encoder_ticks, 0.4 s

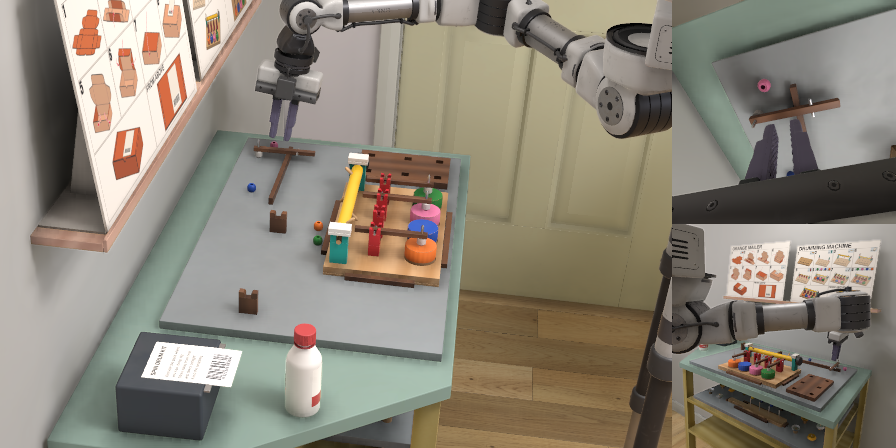R joints 47 97 -93 81 -80 80 -65, 851 -36 72, 11 12 -99, -98 -14 -12, 15. Torso joints 615. Base. Camera 226 1707 953, 24 -83 -50, -95 -31 4
2582,3151,995,2975,1133,2953,1314,15,615,0,0,2048

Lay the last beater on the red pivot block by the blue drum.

2558,3144,997,2937,1140,2992,1094,15,615,0,0,2048
